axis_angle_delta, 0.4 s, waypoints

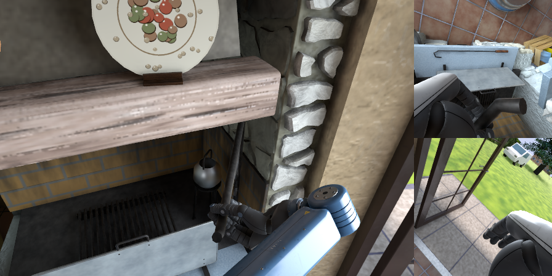R 796 30 1434, 0 0 -100, 100 0 0, 136, tips 21 -15 175, 30 148 177, 6 149 178, -18 150 173, -40 147 146. L 621 578 1269, -69 72 2, 4 0 100, 0, tips 23 -55 175, 29 -72 177, 6 -71 176, -17 -82 172, -40 -77 155. Camera 442 124 1834, 26 78 -57, 95 -32 0

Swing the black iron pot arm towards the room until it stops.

right position: 0.0 0.0 -0.1; rotation: 0.54 -0.28 0.79 0.1
left position: 0.0 0.0 -0.1; gripper: 0.0; thumb: 0.2 -2.7 -1.1; index: -0.1 1.5 -0.6; middle: 0.0 0.5 -0.3; ring: 0.0 0.3 -0.1; little: 0.1 0.1 -0.1
